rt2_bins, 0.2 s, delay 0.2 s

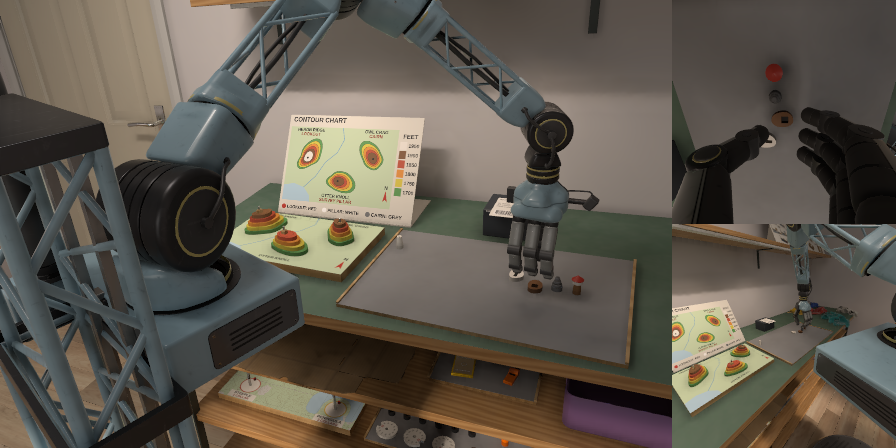R 734 -174 82, 0 0 -100, -96 -27 -1, 40, tips 0 -33 176, 30 30 178, 0 30 178, -30 30 178. Base. Camera -219 -661 661, 59 69 -42, 73 -68 -9

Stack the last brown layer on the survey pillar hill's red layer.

0 128 128 115 128 128 128 207 128 128 128 128 128 128 128 128 128 128 128 128 128 128 128
